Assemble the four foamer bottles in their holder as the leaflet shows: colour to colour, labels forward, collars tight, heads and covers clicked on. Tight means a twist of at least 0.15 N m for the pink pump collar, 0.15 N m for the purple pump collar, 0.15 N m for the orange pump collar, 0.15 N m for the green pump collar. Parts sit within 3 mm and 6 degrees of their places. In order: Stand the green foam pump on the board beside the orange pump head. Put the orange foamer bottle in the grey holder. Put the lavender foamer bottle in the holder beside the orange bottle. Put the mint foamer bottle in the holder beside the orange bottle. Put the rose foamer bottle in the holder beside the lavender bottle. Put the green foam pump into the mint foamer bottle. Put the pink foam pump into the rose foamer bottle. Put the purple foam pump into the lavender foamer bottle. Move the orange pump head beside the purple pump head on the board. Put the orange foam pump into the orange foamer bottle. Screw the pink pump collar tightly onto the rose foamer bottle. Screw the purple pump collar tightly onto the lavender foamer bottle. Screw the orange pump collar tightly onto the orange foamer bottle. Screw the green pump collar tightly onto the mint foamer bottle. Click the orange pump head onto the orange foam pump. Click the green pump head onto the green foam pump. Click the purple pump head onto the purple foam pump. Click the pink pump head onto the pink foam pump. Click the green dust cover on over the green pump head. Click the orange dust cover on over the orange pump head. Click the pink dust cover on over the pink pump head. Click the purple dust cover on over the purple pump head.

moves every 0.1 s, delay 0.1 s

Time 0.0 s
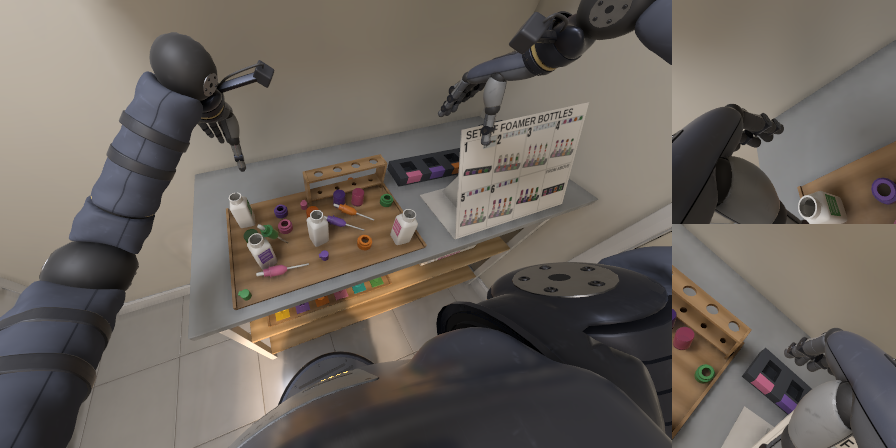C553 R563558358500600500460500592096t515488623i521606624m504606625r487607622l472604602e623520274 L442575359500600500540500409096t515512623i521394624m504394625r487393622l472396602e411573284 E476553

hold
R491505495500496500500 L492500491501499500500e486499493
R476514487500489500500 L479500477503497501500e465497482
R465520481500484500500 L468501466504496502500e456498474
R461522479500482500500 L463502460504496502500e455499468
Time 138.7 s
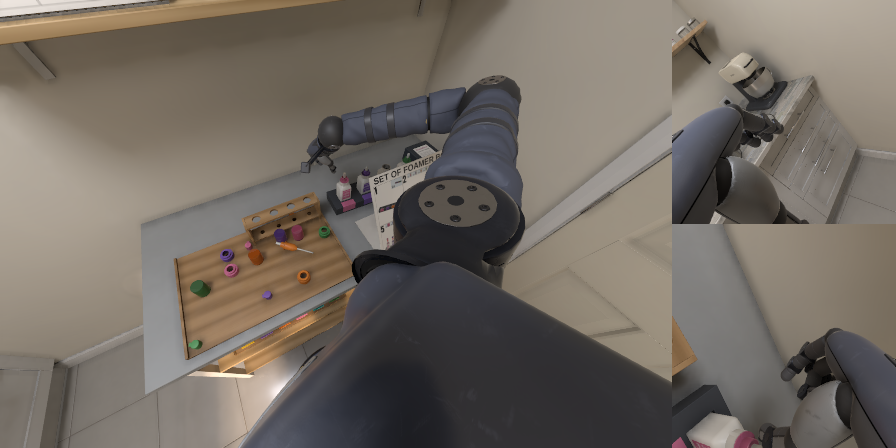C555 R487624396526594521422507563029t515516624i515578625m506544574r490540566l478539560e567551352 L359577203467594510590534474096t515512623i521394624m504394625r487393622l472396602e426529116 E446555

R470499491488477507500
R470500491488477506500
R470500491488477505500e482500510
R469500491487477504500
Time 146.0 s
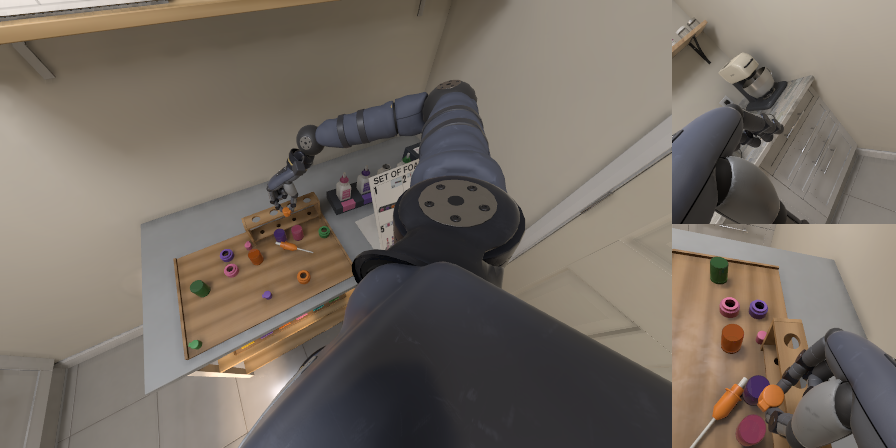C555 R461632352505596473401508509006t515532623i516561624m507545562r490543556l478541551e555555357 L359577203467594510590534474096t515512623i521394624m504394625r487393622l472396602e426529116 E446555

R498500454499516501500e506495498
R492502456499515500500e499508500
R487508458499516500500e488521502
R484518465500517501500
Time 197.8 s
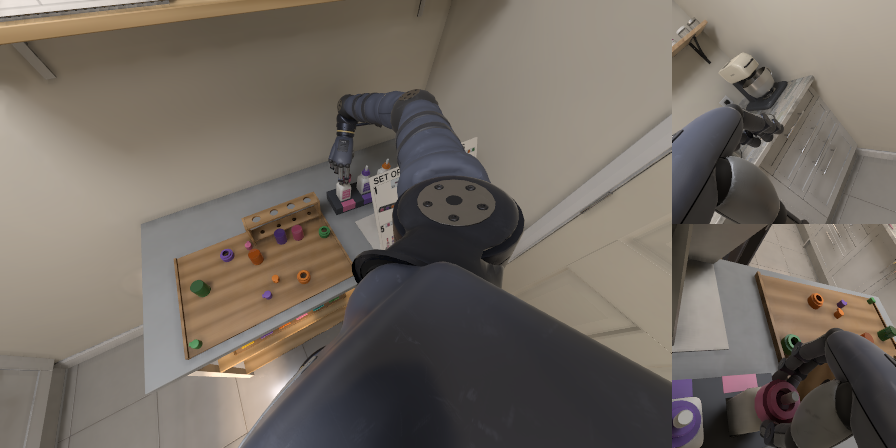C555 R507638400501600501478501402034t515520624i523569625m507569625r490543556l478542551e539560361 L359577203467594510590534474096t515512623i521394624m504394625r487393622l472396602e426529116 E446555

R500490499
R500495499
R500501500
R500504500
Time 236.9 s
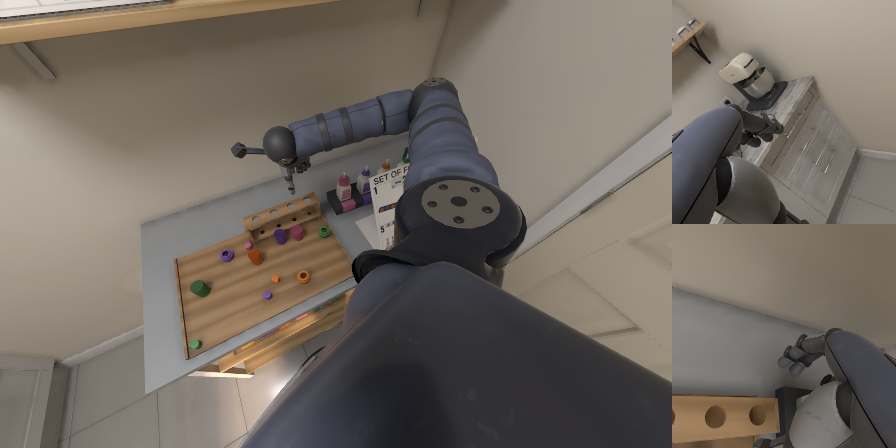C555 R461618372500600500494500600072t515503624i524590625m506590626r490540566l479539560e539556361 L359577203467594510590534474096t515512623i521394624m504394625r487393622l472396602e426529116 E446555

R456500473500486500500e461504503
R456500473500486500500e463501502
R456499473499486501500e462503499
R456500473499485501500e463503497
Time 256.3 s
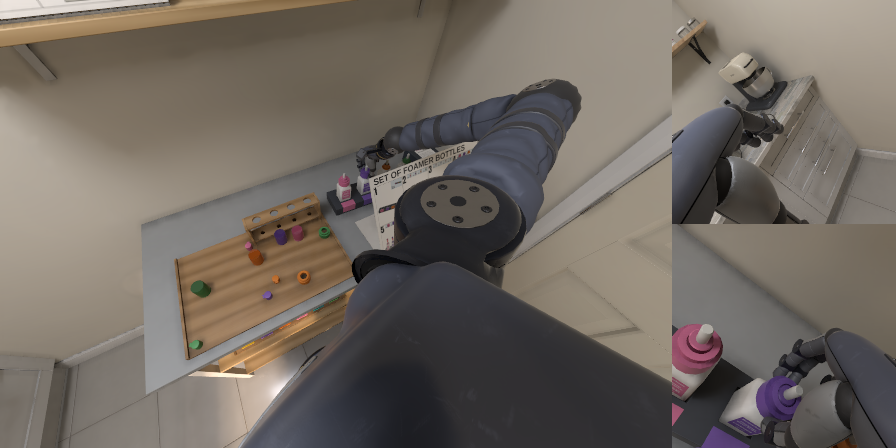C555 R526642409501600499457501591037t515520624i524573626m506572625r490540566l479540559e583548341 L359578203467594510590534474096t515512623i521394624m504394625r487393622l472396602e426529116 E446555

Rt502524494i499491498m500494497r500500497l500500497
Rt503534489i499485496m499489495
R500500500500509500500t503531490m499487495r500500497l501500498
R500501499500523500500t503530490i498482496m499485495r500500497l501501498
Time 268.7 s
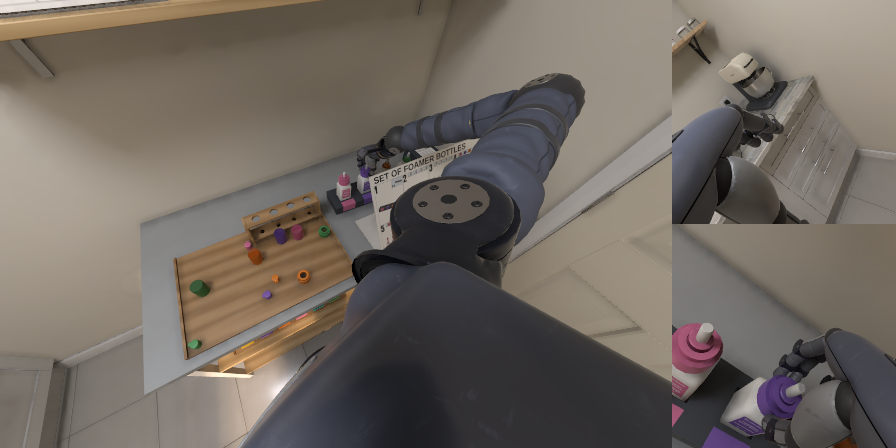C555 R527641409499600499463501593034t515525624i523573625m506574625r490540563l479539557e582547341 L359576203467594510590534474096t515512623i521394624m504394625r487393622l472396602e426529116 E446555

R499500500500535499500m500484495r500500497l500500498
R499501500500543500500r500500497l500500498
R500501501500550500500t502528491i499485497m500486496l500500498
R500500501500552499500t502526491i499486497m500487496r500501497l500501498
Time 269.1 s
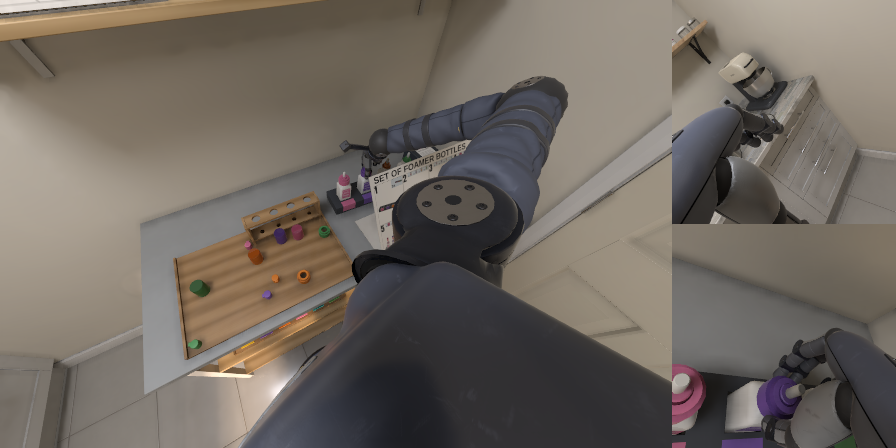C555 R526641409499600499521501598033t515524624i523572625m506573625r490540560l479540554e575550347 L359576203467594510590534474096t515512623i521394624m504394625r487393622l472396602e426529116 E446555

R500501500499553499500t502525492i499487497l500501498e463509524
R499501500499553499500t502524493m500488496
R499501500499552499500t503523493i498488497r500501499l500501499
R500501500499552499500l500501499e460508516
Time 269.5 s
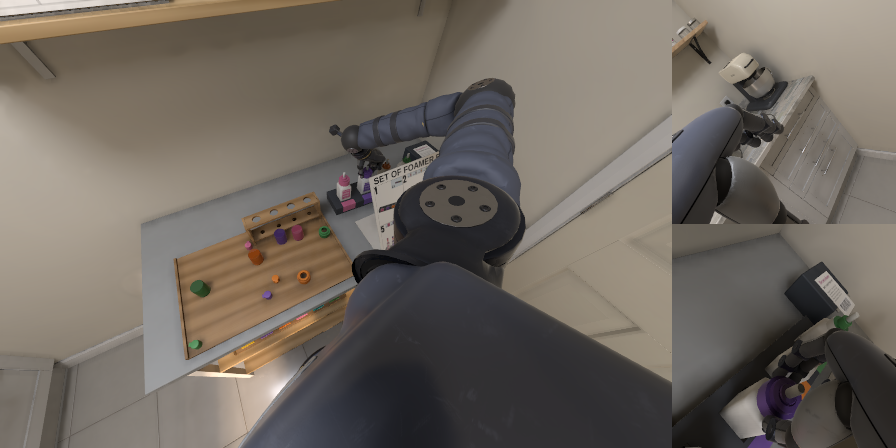C555 R526642409499600500585501553034t514524624i524572625m506573625r490541557l478541552e560554355 L359577203467594510590534474096t515512623i521394624m504394625r487393622l472396602e426529116 E446555

R500500500499553499500t503522494m500489497r500501499
R500500500499553499500t503523493r499501499
R500501499499552500500e463511509
R500501500500552500500
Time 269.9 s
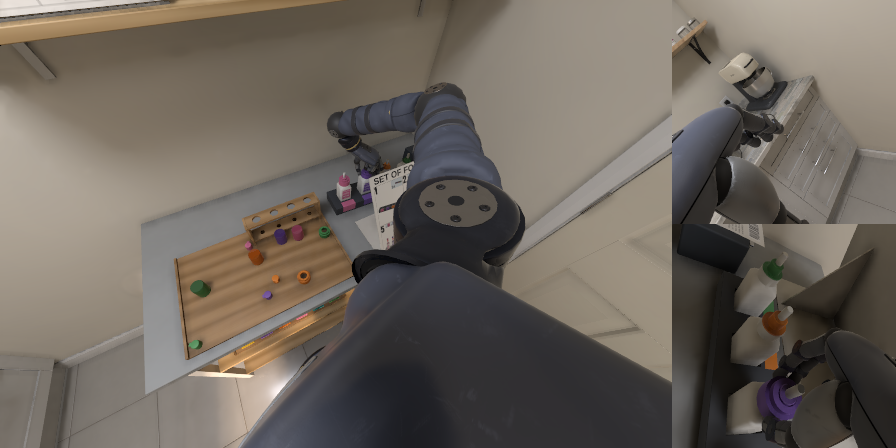C555 R527642409500600499597500476034t515524624i524572625m506573625r490542556l478542551e543558360 L359577203467594510590534474096t515512623i521394624m504394625r487393622l472396602e426529116 E446555

R499500500500545500500t503525492i499487497m499487496r500501500
R500500500500525500500
R501500500500508500500
hold
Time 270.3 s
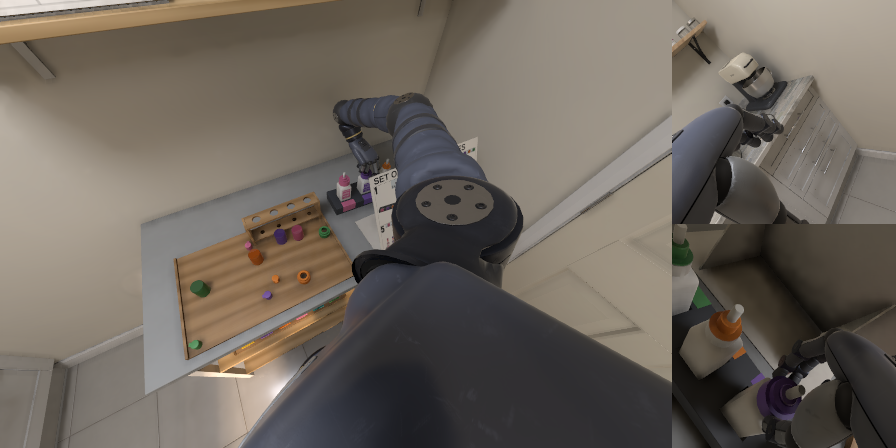C555 R526642409500600499572500430034t515524624i524572625m506573625r490543556l478542551e536563360 L359577203467594510590534474096t515512623i521394624m504394625r487393622l472396602e426529116 E446555

R500500500
hold
hold
Rt502517496i499492498m500492498
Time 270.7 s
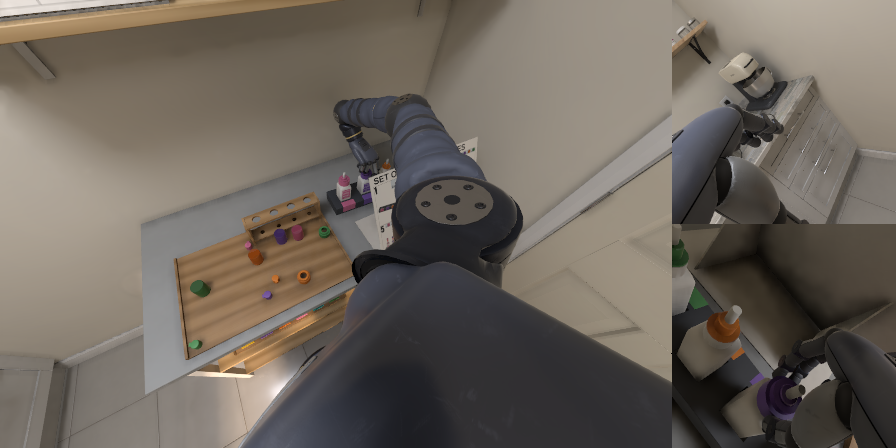C555 R526642409500600499571500430034t515524624i524572625m506573625r490543556l478542551e535563361 L359577203467594510590534474096t515512623i521394624m504394625r487393622l472396602e426529116 E446555

Rt500504500i500498500m500498500
Rt500499500i500501500m500501500
Rt500498500i500502500m500502500
Rt500498500i500504500m500504500
Rt500494500i500505500m500505500r500500501l500500501
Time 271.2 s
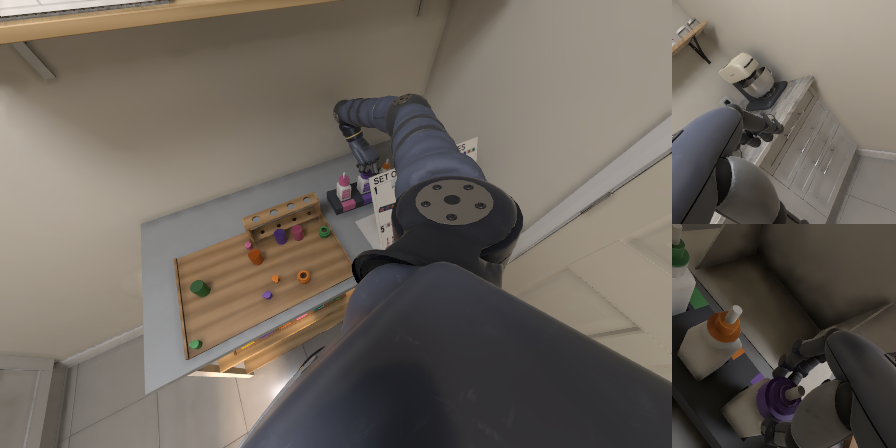C555 R526642409500600499572500430039t514521624i524574625m506575625r490543556l478542551e535563361 L359577203467594510590534474096t515512623i521394624m504394625r487393622l472396602e426529116 E446555

Rt500493500i500505500m500505500r500499502l501498503
Rm500502500r500498506l501497504
Rr500499504l500499503
Rl500499502
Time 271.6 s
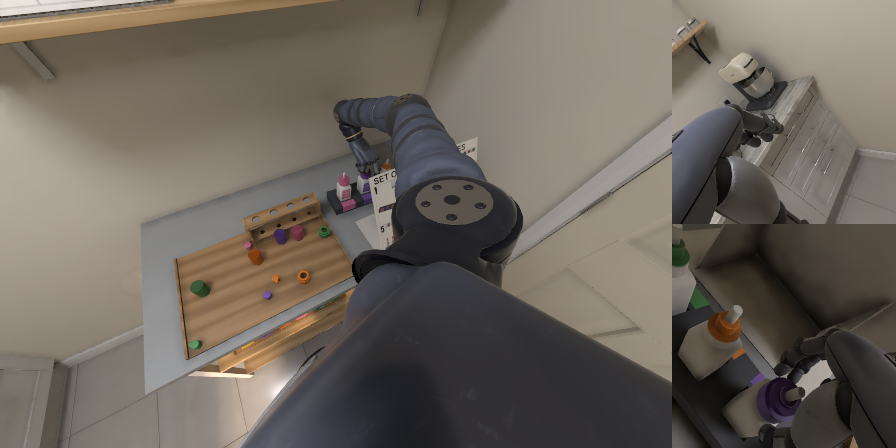C555 R526642409500600499572500430050t514514624i524579625m506580625r490541560l479540554e535563361 L359577203467594510590534474096t515512623i521394624m504394625r487393622l472396602e426529116 E446555

R500500500500494500500t501500500r500500502l500500502
R501500500500475500500
R501499500500458500500r500500502l501500502
R500499499501451500500r500500502
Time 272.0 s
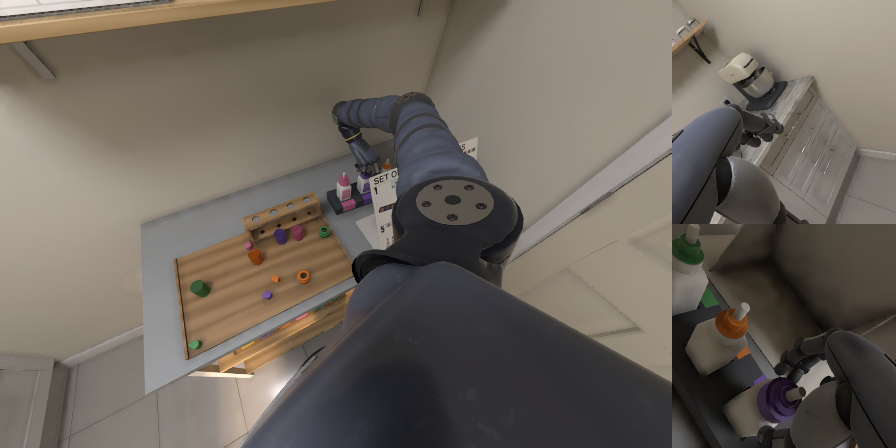C555 R527642409500600499587500451050t515514624i524580625m506579625r490541563l478539557e542559360 L359577203467594510590534474096t515512623i521394624m504394625r487393622l472396602e426529116 E446555

R500499499501450500500r500500502l500500502e531485495
R500500500500451500500r500500502l500500502
R500500500500451500500
R500500500500451501500r500499501
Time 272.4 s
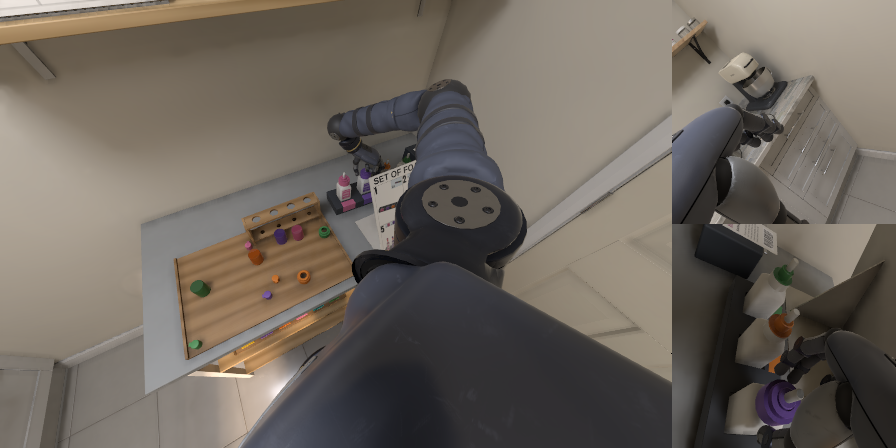C555 R526642410500600500597500524050t515514624i524580625m506579625r490541565l478539559e556554357 L359577203467594510590534474096t515512623i521394624m504394625r487393622l472396602e426529116 E446555

R500500500500451501500r500499501
R501500499500451500500
R501500499501451500500
R500500500501451501500
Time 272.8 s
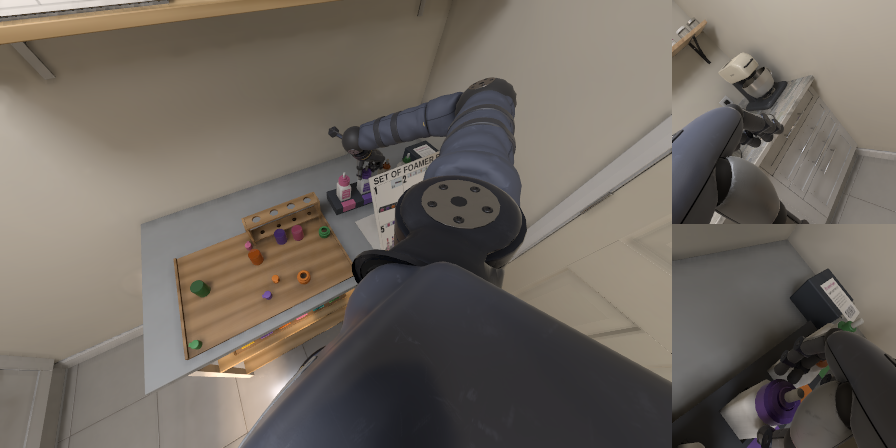C555 R526642409501600500554500584050t515514624i524580625m506579625r490540566l478539559e572551349 L359577203467594510590534474096t515512623i521394624m504394625r487393622l472396602e426529116 E446555

R500500500500451501500
R501500500500453501500e524494482
R501499501500458501500
R502499502500474501500
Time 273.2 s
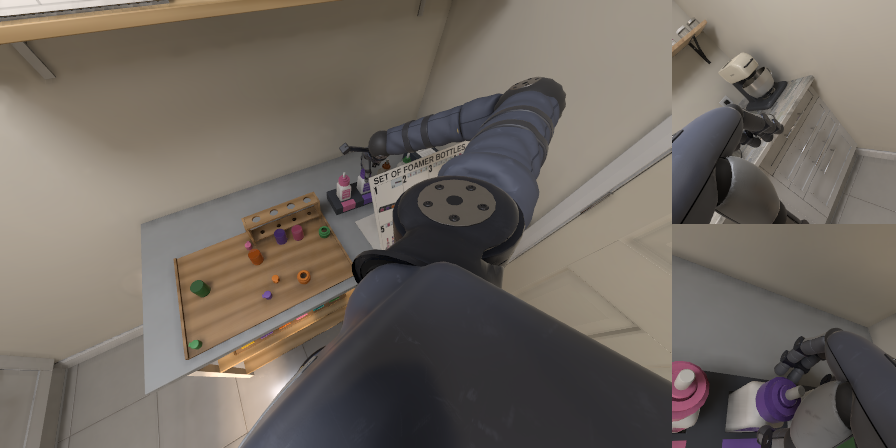C555 R526642409501600500492500600050t515514624i524580625m506579625r490540566l478539559e580548343 L359577203467594510590534474096t515512623i521394624m504394625r487393622l472396602e426529116 E446555

hold
R500500501
hold
Rt500504500i499496500m500496500
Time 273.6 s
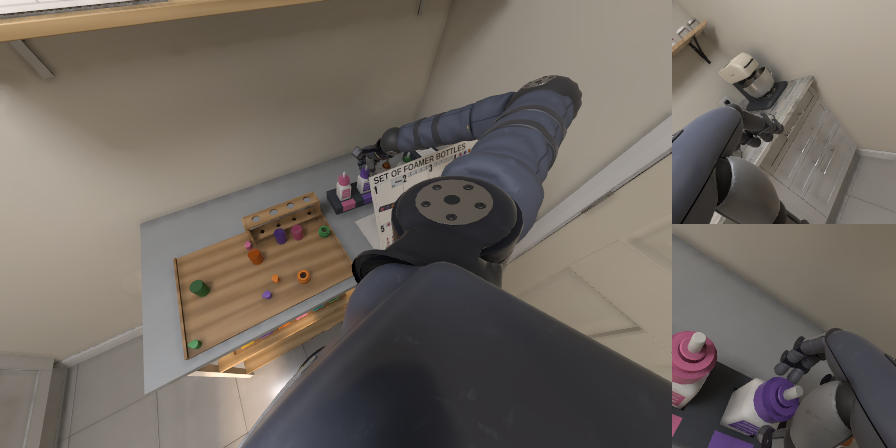C555 R527641409500600500469500595050t515514624i524580625m506579625r490540566l478539559e582547341 L359577203467594510590534474096t515512623i521394624m504394625r487393622l472396602e427529116 E446555

Rt500511500i499489500m500489500
Rt500508499i499496499m500496499r500500499
Rt500501500i500498500m500498500r500501500
Rt500505499i500497499m500497499
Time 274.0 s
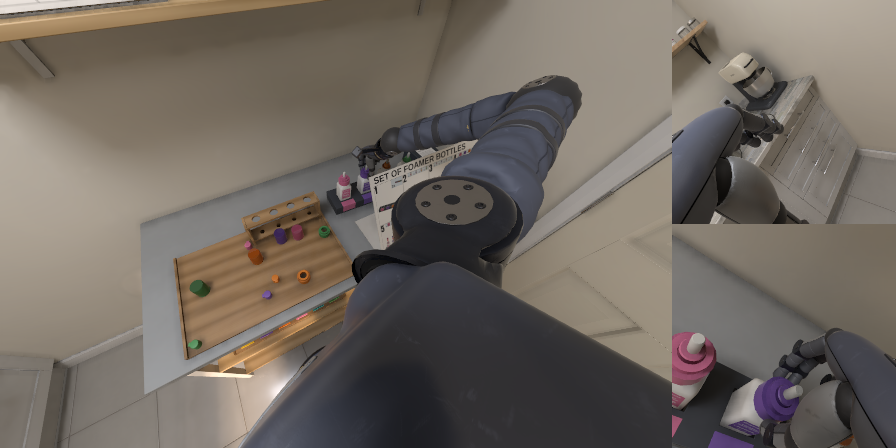C555 R526641409500600500469500595038t515520624i523574625m506573625r490540566l478539559e582547341 L359577203467594510590534474096t515512623i521394624m504394625r487393622l472396602e426529116 E446555

Rt501517497i499489499m500490498r500500498l501500498
Rt503529492i499485497m500485496r500500497
Rt503532490i499484496m500485495l501500497
R500500500500503500500t503533489i498483495m500484494r500500497
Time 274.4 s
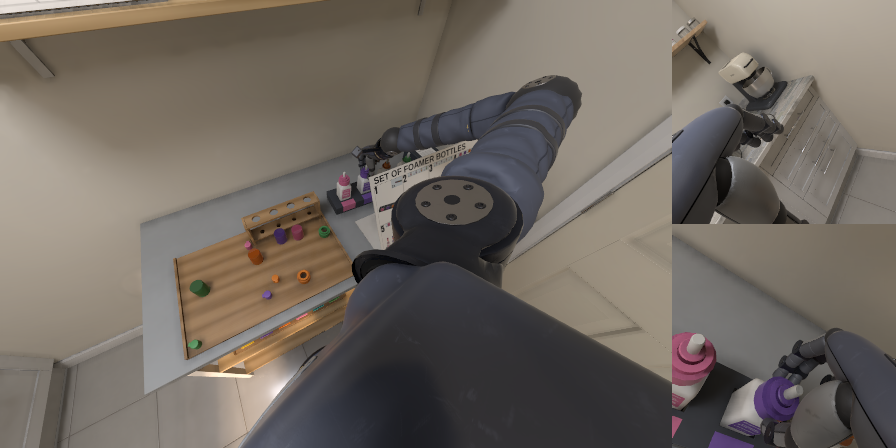C555 R527641409500600500469500595034t515522624i524571625m506571625r490541564l479539558e582547341 L359577203467594510590534474096t515512623i521394624m504394625r487393622l472396602e426529116 E446555

R500501500500520500500t503532490i498483496r500500497l500500498
R500501499500538500500t503528492i498485497m499486496l500500498
R499500500500547500500t503522494i499489498m499490497r500500497l500500498
R499500501500551500500l500501498
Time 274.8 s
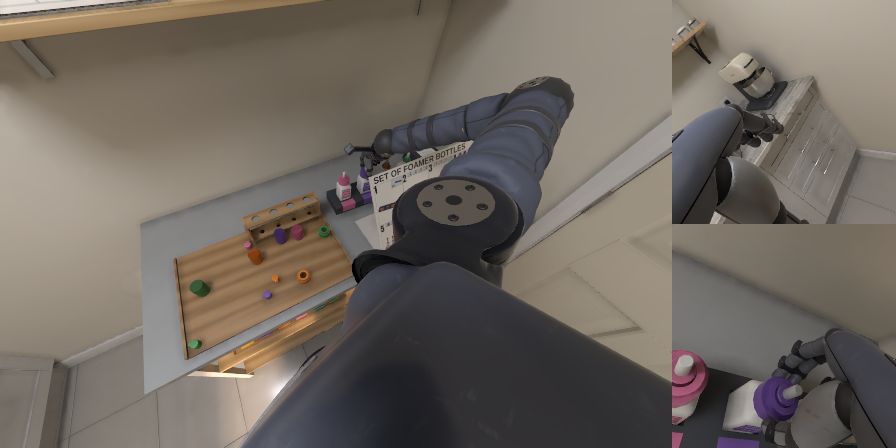C555 R527641409499600500498500600034t515522624i524571625m506570625r490540561l479539555e580548343 L359577203467594510590534474096t515512623i521394624m504394625r487393622l472396602e426529116 E446555

R500501501499553499500t503522494r500501497l500501498
R500501500499552499500t502520495i498490498m500491497l500501498e463507524
R500501499499541499500t502519495r500501498l500501498
R500500500500528499500t502519496
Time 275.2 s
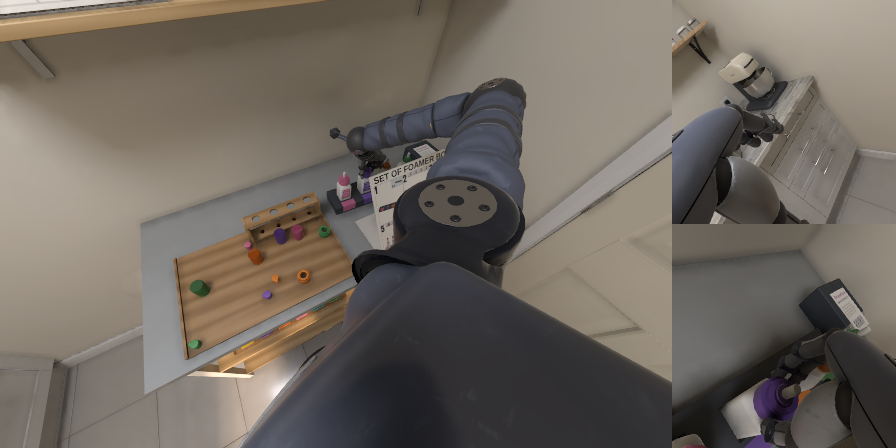C555 R527642409499600500574501567034t515522624i524571626m506570625r490541558l478541552e564552353 L359577203467594510590534474096t515512623i521394624m504394625r487393622l472396602e426529116 E446555

R500500500500521499500r499501499l500501499
R500501500499519500500t502521495
R500501500499518500500t502517496i499492498m500493498r499501499
R500500500500518500500t502516496r500501499
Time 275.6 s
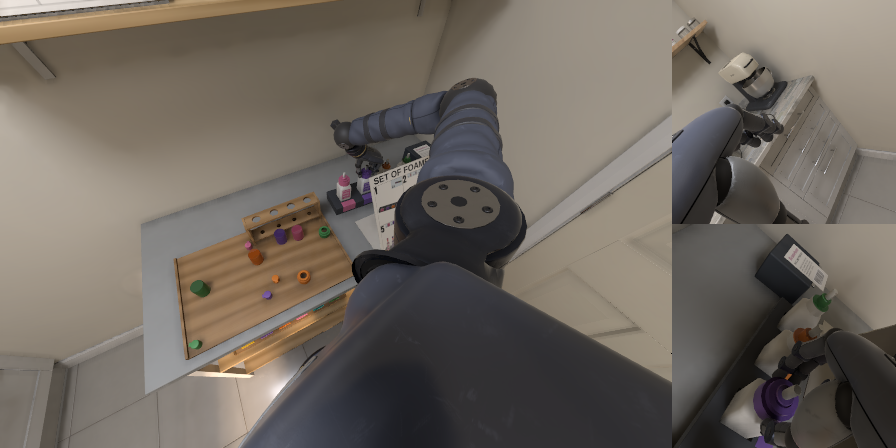C555 R526642409499600500592501540034t515521624i524571626m506570625r490542557l478542551e558554356 L359577203467594510590534474096t515512623i521394624m504394625r487393622l472396602e426529116 E446555

R500501500500519500500
R500501501499519500500
R500500501499518500500t503519496i499491498m500492498
R500500500500518500500t504524494i499489498m500490497
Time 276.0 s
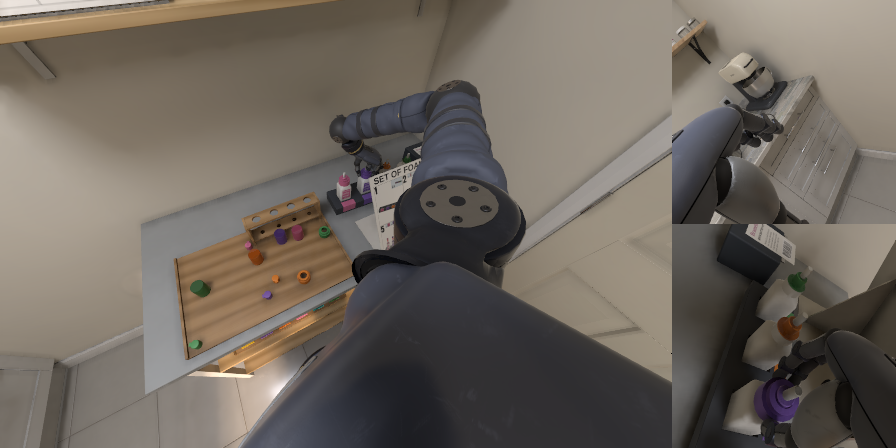C555 R527642409499600500599501516035t514521624i524571625m506570625r490543556l478542551e553555358 L359577203467594510590534474096t515512623i521394624m504394625r487393622l472396602e426529116 E446555

R500500500500514500500t505527493i499488497m500488496
R500500500500509500500t506528492i498487497m500487496
R500500500500507500500t507526493i498488497
R500500500500507500500t507524493i498489497m500488496
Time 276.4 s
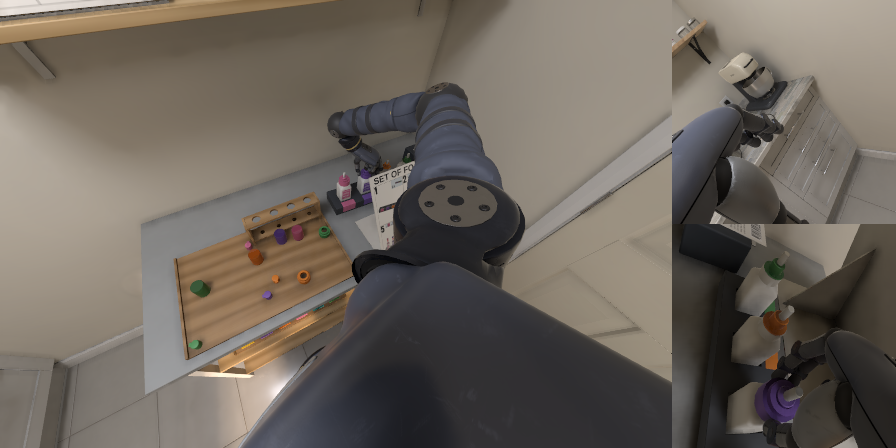C555 R527642409499600500600501494034t512521624i524570625m506571625r490543556l478542551e549557359 L359577203467594510590534474096t515512623i521394624m504394625r487393622l472396602e426529116 E446555

R500500500500506500500t508523494i498490497m500489496
R500500500500506500500t508522495e494498502
R500500500500507500500t508521495i498491498m499490497
R500500501500507500500t509521495
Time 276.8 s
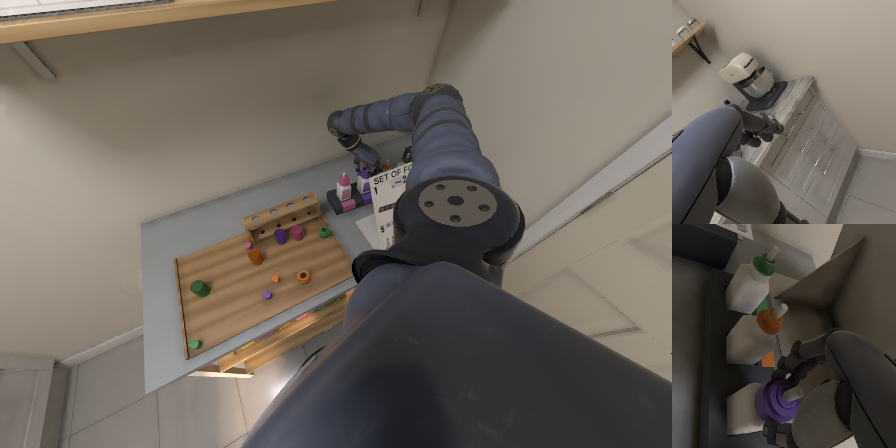C555 R526642409500600500599500485034t512521624i525570625m507571625r490543556l478542551e547557359 L359577203467594510590534474096t515512623i521394624m504394625r487393622l472396602e426529116 E446555

R500500500500507500500
R500500500500507500500
R500500500500499500500
R500500500500496500500t511520495i497491498
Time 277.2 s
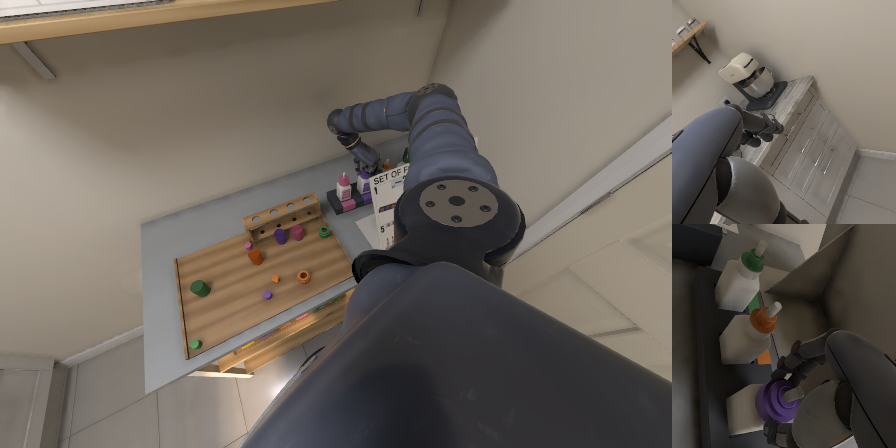C555 R526642409500600500597500477034t512522624i525570625m506571625r490543556l478542551e545558360 L359577203467594510590534474096t515512623i521394624m504394625r487393622l472396602e426529116 E446555

hold
hold
hold
R500500501500508500500t509522494i498490497
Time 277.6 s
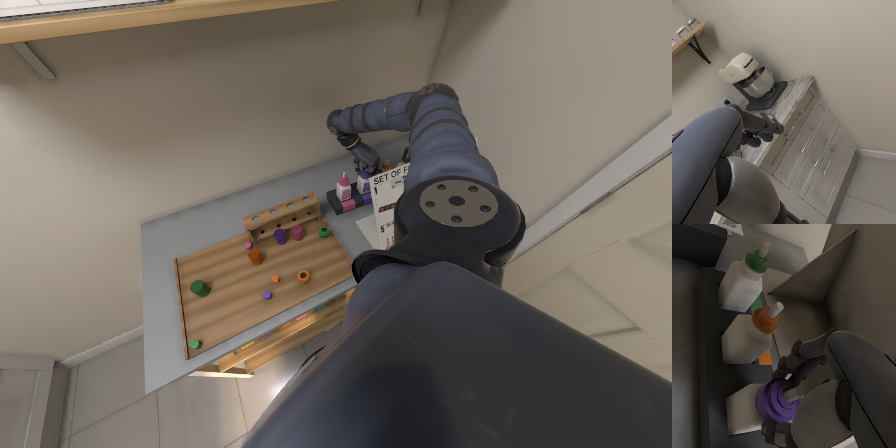C555 R526642409500600500598500481034t514522624i524570625m505571625r490543556l478542551e546557360 L359577203467594510590534474096t515512623i521394624m504394625r487393622l472396602e426529116 E446555

R500500500500515500500
R500500500500512500500t509523494m500489496
hold
hold
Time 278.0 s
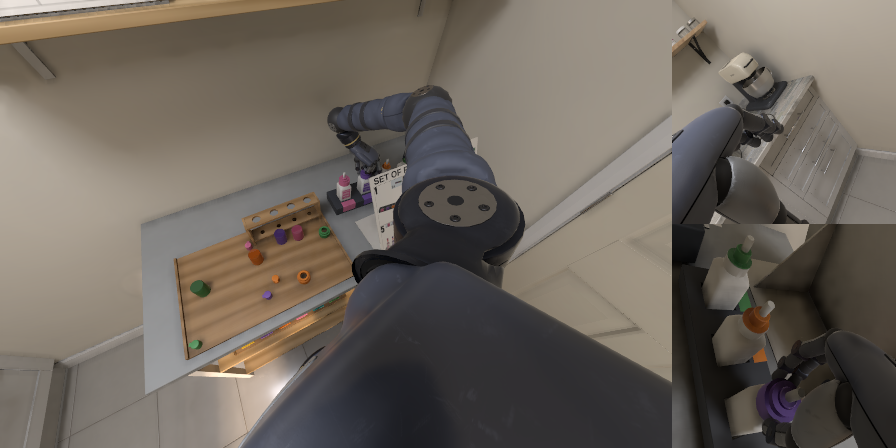C555 R526642409500600500595500468033t513522624i524570625m506571625r490543556l478542551e544558360 L359577203467594510590534474096t515512623i521394624m504394625r487393622l472396602e426529116 E446555

Rt510524494i497489498m500487496
R500500500500502500500
R500500500500509500500
R500500500500515500500t511523494m500488496
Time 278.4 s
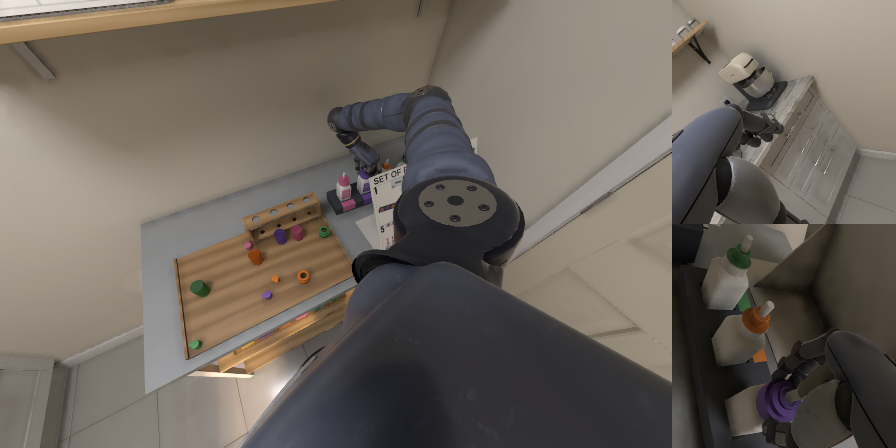C555 R526642409500600500593500463033t513522624i524570625m506571625r490543556l478542551e543559360 L359577203467594510590534474096t515512623i521394624m504394625r487393622l472396602e426529116 E446555

R500500500500511500500
Rt513521495i498491498m500489496
Rt513520495
Rt512519495i498492498
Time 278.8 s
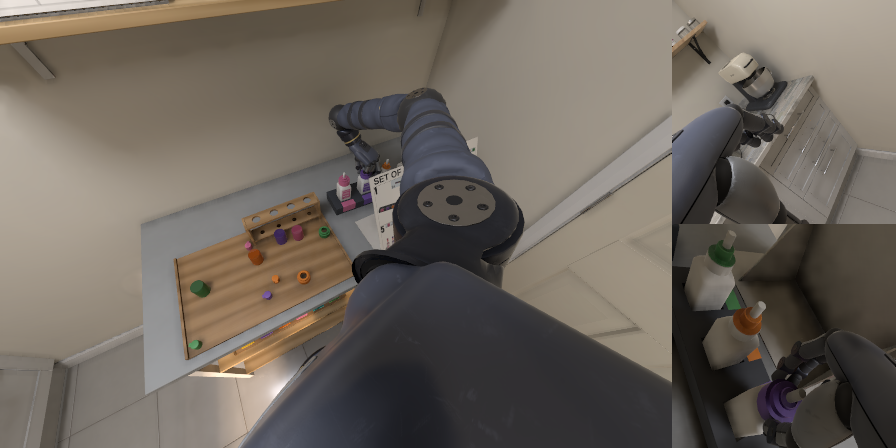C555 R526642409500600500590500456034t513522624i524569625m506572625r490543556l478542551e541560360 L359577203467594510590534474096t515512623i521394624m504394625r487393622l472396602e426529116 E446555

hold
hold
R500500499500509500500
R500500499500516500500
R500500499500517500500t512521495i497491498
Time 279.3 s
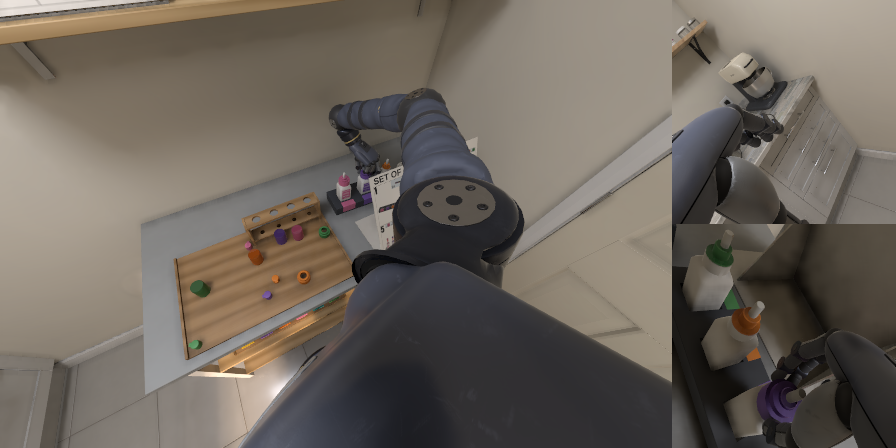C555 R526642409500600500588500452034t513522624i524569625m507572625r490543556l478542551e541560360 L359577203467594510590534474096t515512623i521394624m504394625r487393622l472396602e426529116 E446555

R499500499500516500500
R498500499500511501500t504521495i498492498m499487496
Rt501519495i499493498m499486496
Rt497515496
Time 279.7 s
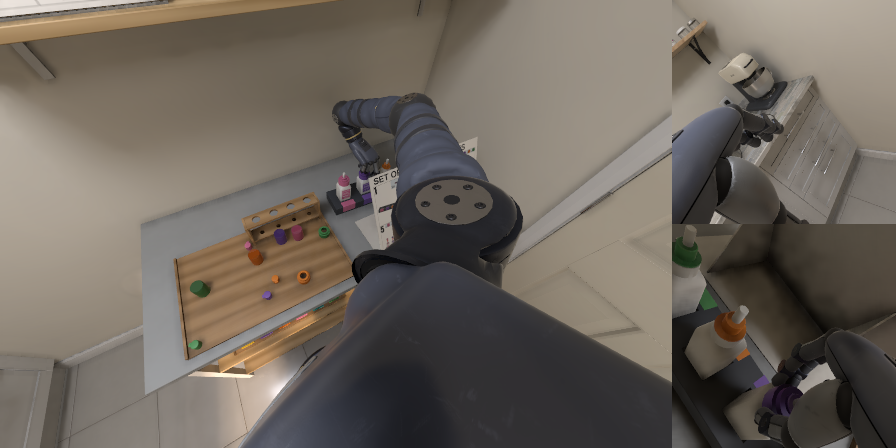C555 R527642409500600500576500434026t524527624i522565624m506570625r490543556l478542551e537562360 L359577203467594510590534474096t515512623i521394624m504394625r487393622l472396602e426529116 E446555

Rt496513496i499496499m500489497
R499500500499501500500t495511498i500498500m500491498
R498500499500507500500t494510498i500499500m500492498
R498501499500513500500t494509498i500499500
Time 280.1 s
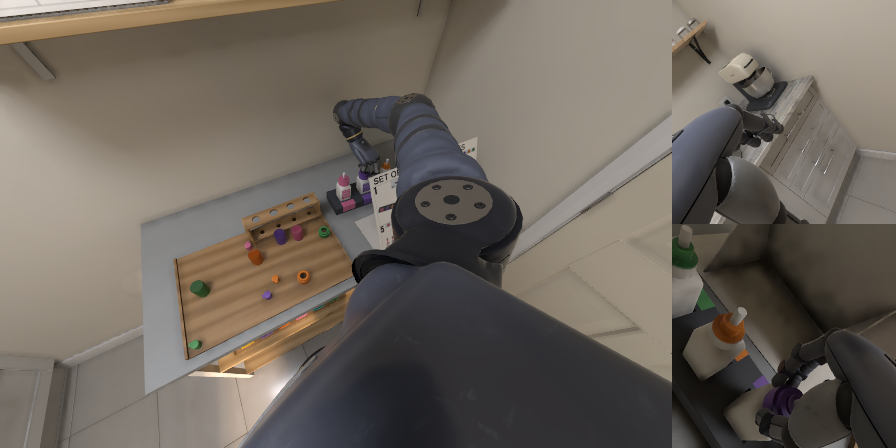C555 R527642409500600500574500432027t522526624i523565624m506570625r490543556l478542551e536563360 L359577203467594510590534474096t515512623i521394624m504394625r487393622l472396602e426529116 E446555

R498501499500515500500t495508498i499500500m500492498
R498501499500514500500t496506498i500501500m500493498
R497501499500509501500i500502500
hold
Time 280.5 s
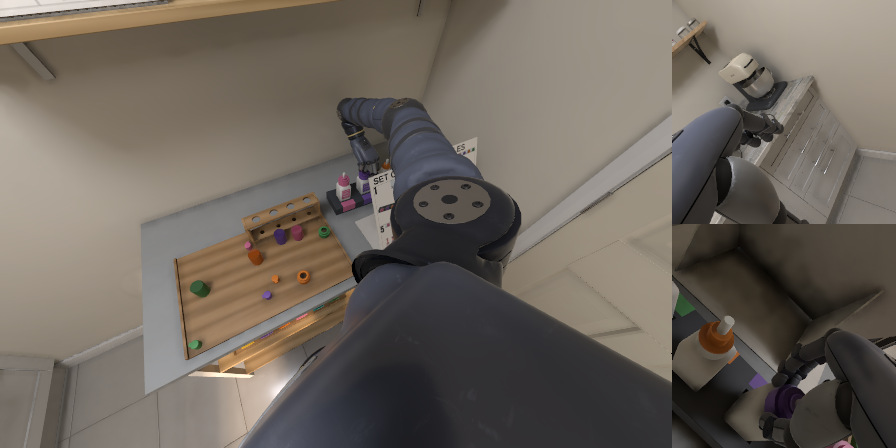C555 R527642409500600500558500419029t517524624i523566625m507571626r490543556l478542551e533565360 L359577203467594510590534474096t515512623i521394624m504394625r487393622l472396602e426529116 E446555

Rt499510498i500497499m499490497
Rt499514497i500495499m499488496
R499500500500500500500t499516496i500494499m499487496
hold
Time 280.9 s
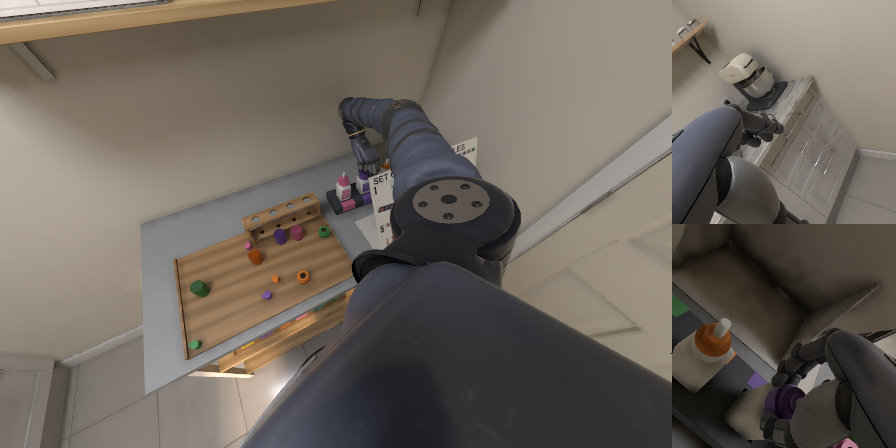C555 R527642409500600500557500418028t517525624i523564624m507571625r490543556l478542551e533565360 L359577203467594510590534474096t515512623i521394624m504394625r487393622l472396602e426529116 E446555

Ri500497499
hold
Rt500513497m499489497
Rt500506499i500499500m500495499
Rt500499500i500501500m500501500
Rt500498500i500502500m500502500
Rt500497500i500503500m500503500
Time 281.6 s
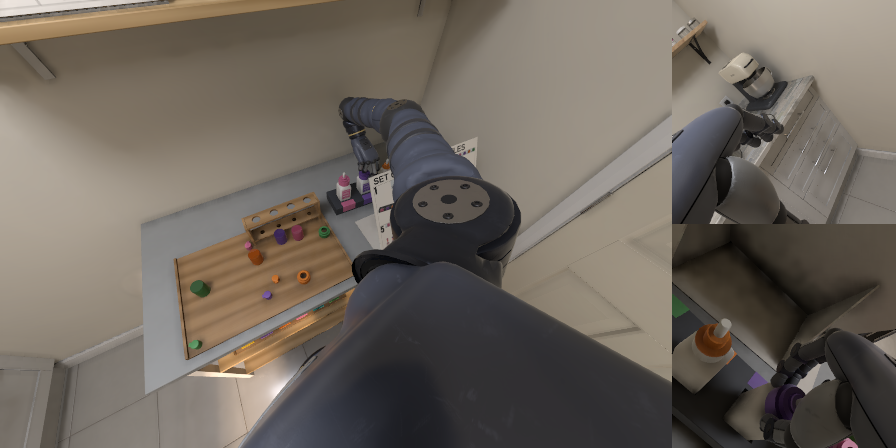C555 R527642409500600500557500418030t517523624i523565624m507573626r490543556l478542551e533565360 L359577203467594510590534474096t515512623i521394624m504394625r487393622l472396602e426529116 E446555

Rt499496500i500504500m500503500
Rt499492500i500512501m500507500r500500503l501498502
Ri500513501m500505500r500499504l501498503
Rt499495501i500509501r500498507l501498506
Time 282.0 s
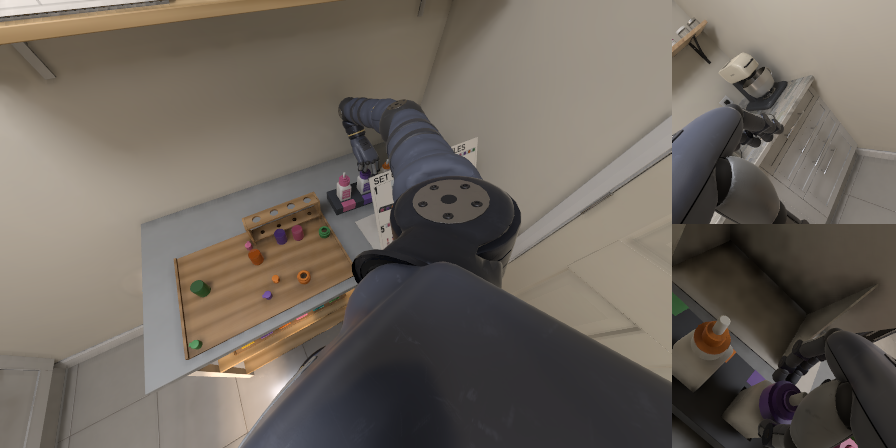C555 R527642409500600500557500418044t516517624i524574625m507579626r490542557l478541552e533565360 L359577203467594510590534474096t515512623i521394624m504394625r487393622l472396602e426529116 E446555

Rt499498500
R501500500500499500500r500501503l500499503
R499500500500484500500m499499500r500500502l500500502
R498500499500464500500r500500502l500500502
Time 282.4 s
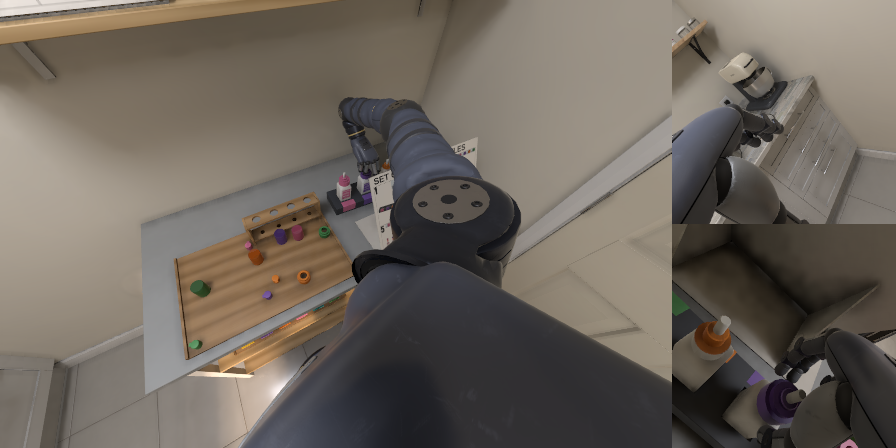C555 R527642409500600500565500424051t515514624i524580625m507580626r490542563l479539557e535564360 L359577203467594510590534474096t515512623i521394624m504394625r487393622l472396602e426529116 E446555

R498500499500454500500
R499500499500452500500l500500501
R499500499500452500500r500499501
R499500499500453500500
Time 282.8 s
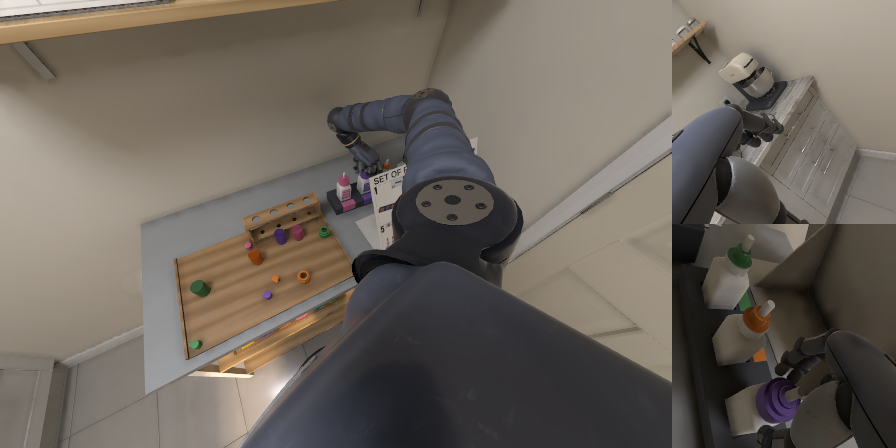C555 R526642409500600500599500486050t515514624i524579625m506579626r490541565l478539559e547558359 L359577203467594510590534474096t515512623i521394624m504394625r487393622l472396602e426529116 E446555

R499500500500453500500e529487493
R499500500500453500500
R499501499500453500500
R499501499500454501500
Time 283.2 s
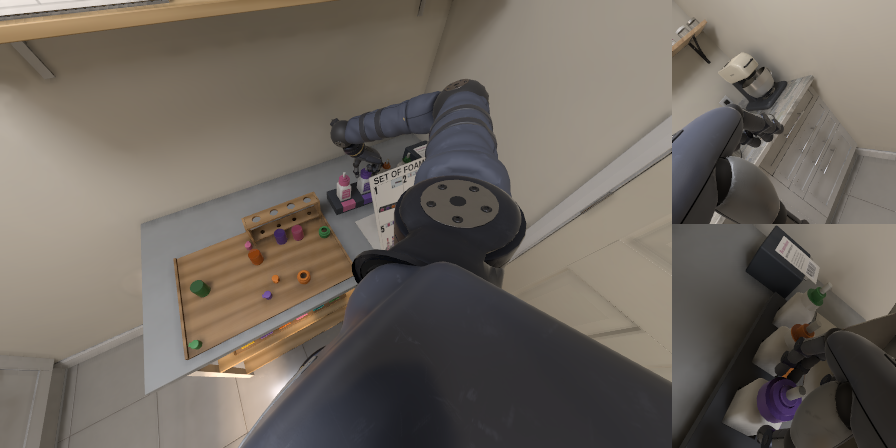C555 R526642409501600500583500555050t515514624i524579625m506579626r490540566l478539559e561554355 L359577203467594510590534474096t515512623i521394624m504394625r487393622l472396602e426529116 E446555

R500500499500469501500
R500500499500488500500
hold
hold
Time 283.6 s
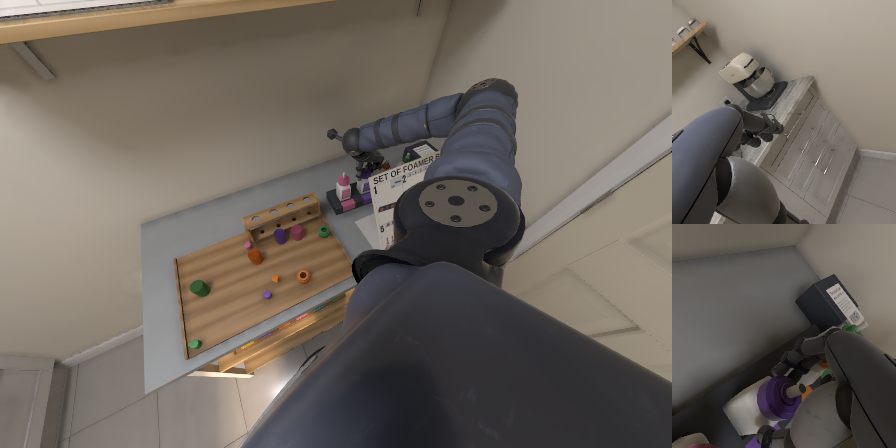C555 R525642409501600500564500577050t515514624i524579625m506579626r490540566l478539559e567552352 L359577203467594510590534474096t515512623i521394624m504394625r487393622l472396602e426529116 E446555

Rt500502500i500497500m500497499
R501499500t500511500i500489500m500489499
Rt500506500i500497500m500497499
Rt499500500i500498500m500499500
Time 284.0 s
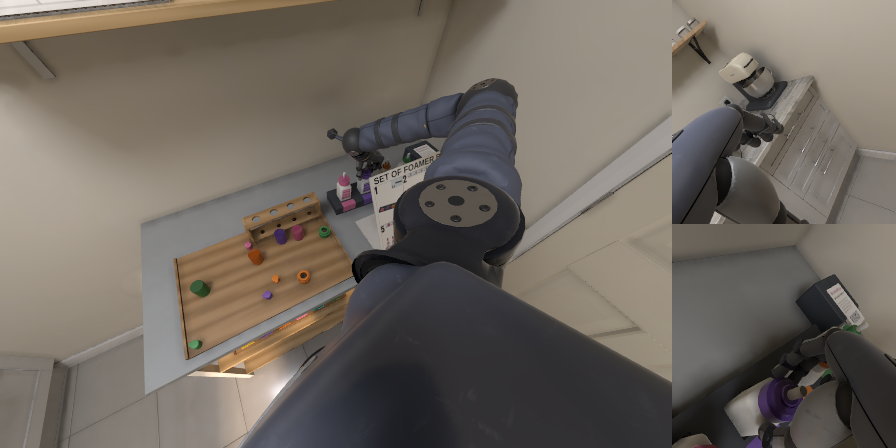C555 R525642409501600500565500576039t515519624i524573626m506573625r490540566l478539559e567552352 L359577203467594510590534474096t515512623i521394624m504394625r487393622l472396602e426529116 E446555

Rt500501500i500498500m500499500
Rt501514497i499490498m500491498r500500498l501500499
Rt502527493i499485497m500486496r500500497l501500497
Rt503531490i498484496m500485495
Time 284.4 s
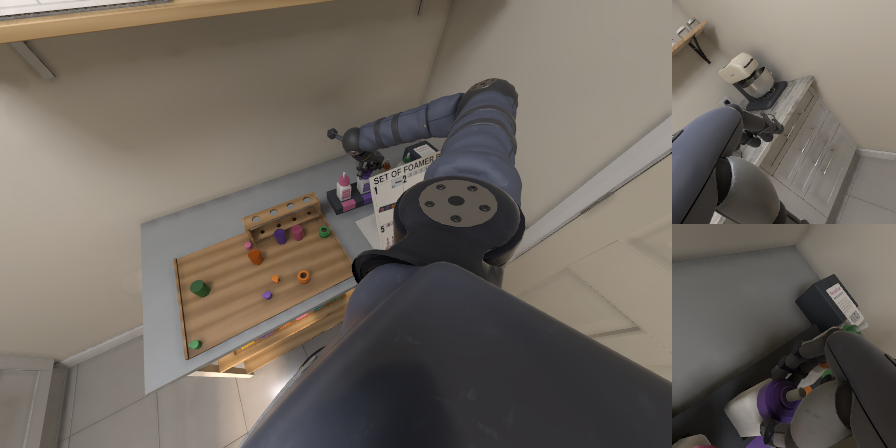C555 R526642409500600500565500576034t515522624i524570625m506572625r490540564l479539558e567552352 L359577203467594510590534474096t515512623i521394624m504394625r487393622l472396602e426529116 E446555

Rt502524493i499488497m500488496r500500497l501500497
R500500500500505500500t502521495m500489497r500500497l501501498
R500500500500512500500l501501498
R500500500500516500500t502520495i498490498r500500497l500500498
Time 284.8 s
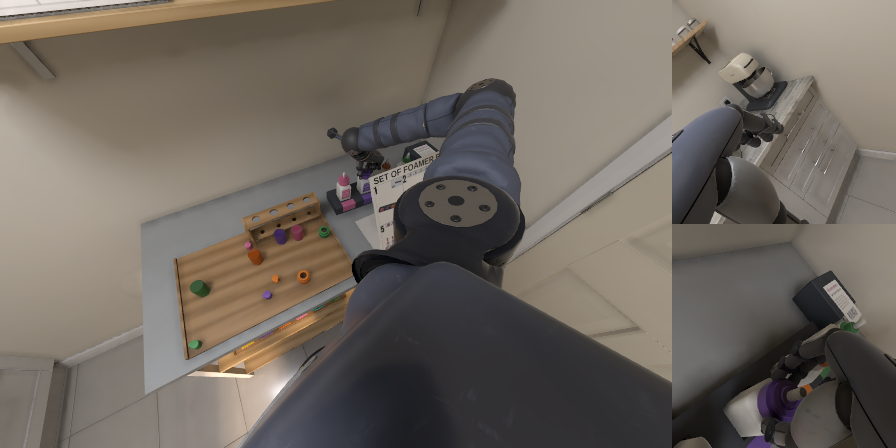C555 R526642409500600500571500570034t514522624i524570625m507572625r490540561l479540555e565553353 L359577203467594510590534474096t515512623i521394624m504394625r487393622l472396602e426529116 E446555

R499500500500516500500
R500500499500510500500t506522495i498490498m499487496r500501497l500500498
R500500498500504500500t509523494i498489497l500501498
R500499499500500500500t510522495i498490498
